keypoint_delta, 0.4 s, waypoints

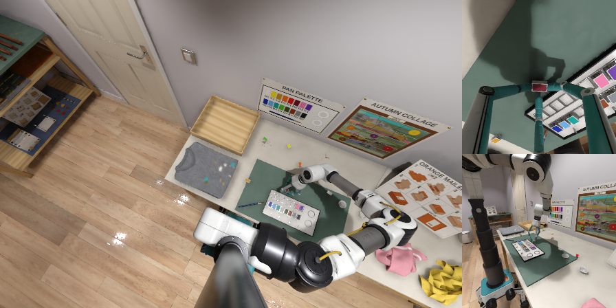R 325 1210 235, -22 97 -8, -16 -12 -98, 26, tips 0 -21 199, 18 13 200, -13 7 197. Base. Camera 2038, -1 93 36, 100 1 0

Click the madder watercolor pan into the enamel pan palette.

R513465459503498499490502534t500506499i495491498m500499500 B500500500
